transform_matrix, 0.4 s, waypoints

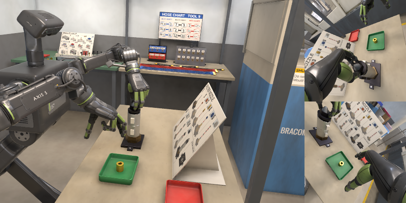R 375 -229 176, 0 0 -100, 92 38 0, 96, tips 15 -12 123, 24 105 124, 6 106 125, -10 40 66, -21 39 59. L 433 43 182, 0 0 -100, -56 83 0, 25, tips 14 -27 124, 25 -69 126, 5 -65 124, -10 -40 59, -21 -40 53. Base. Camera 580 -943 572, -7 94 -35, 99 9 6
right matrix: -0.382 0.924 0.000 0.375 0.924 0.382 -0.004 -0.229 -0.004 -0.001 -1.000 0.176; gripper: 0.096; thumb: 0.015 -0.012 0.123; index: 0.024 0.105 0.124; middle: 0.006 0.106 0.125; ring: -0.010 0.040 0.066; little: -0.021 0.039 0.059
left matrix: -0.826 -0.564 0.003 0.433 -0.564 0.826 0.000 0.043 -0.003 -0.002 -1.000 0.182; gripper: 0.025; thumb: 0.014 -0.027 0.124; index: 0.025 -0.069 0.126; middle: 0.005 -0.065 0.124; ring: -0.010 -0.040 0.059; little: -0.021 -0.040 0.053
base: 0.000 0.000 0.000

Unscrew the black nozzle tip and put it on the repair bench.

right matrix: -0.382 0.924 0.001 0.374 0.924 0.382 -0.003 -0.229 -0.004 0.000 -1.000 0.176; middle: 0.005 0.106 0.125
left matrix: -0.182 -0.983 0.001 0.431 -0.983 0.182 -0.002 0.041 0.002 -0.001 -1.000 0.182; gripper: 0.010; thumb: 0.025 -0.065 0.106; index: 0.020 -0.045 0.117; middle: 0.005 -0.051 0.117; ring: -0.010 -0.041 0.057; little: -0.022 -0.042 0.051
